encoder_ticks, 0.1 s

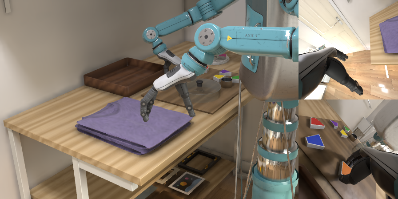R joints 43 48 -55 67 85 -101 -142, 355 -381 30, 0 0 -100, -90 44 0, 37, tips 15 17 124, 21 69 125, 4 69 126. L joints 20 85 -25 123 57 -56 43, 430 390 234, 0 0 -100, -100 0 0, 96, tips 15 12 123, 21 -106 124, 4 -106 125. Torso joints 385. Base. Camera 487 1346 698, -1 -91 -40, -100 2 -4
2534,2590,1425,2810,3018,894,432,37,15,17,124,21,69,125,4,69,126,2278,3015,1765,3444,2694,1409,2541,96,15,12,123,21,-106,124,4,-106,125,385,0,0,2048

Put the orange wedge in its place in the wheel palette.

2535,2590,1425,2809,3018,894,432,21,16,36,121,20,59,123,4,63,124,2278,3015,1765,3444,2694,1409,2541,96,15,12,123,21,-106,124,4,-106,125,385,0,0,2048
